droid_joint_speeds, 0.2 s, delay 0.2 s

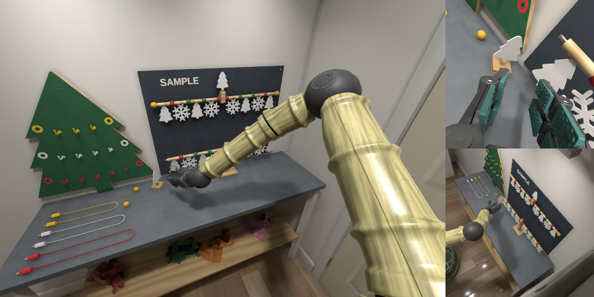R joints 119 12 42 109 7 30 107, 811 149 112, 66 56 -51, 74 -61 28, 40. Torso joints 558. Base. Head -6 30. Camera 140 -10 652, 86 -9 -50, -10 -99 0

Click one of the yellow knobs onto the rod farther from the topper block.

[-0.40, -0.28, 0.34, -0.32, 0.01, 0.32, 0.21, 0.64, 0.001, 0.000, 0.000, 0.00, 0.00, 0.00]
